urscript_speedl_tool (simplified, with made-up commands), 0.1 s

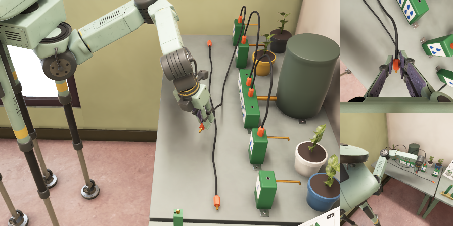R 96 802 859, 35 93 15, 79 -20 -58, 16. Base. Camera 905, -1 67 74, 100 1 0

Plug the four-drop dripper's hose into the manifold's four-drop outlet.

speedl(in_tool([0.125, 0.030, 0.014, -0.30, 0.58, 0.31]), a=5)
rq_move(255)
set_base([0.000, 0.000, 0.00])
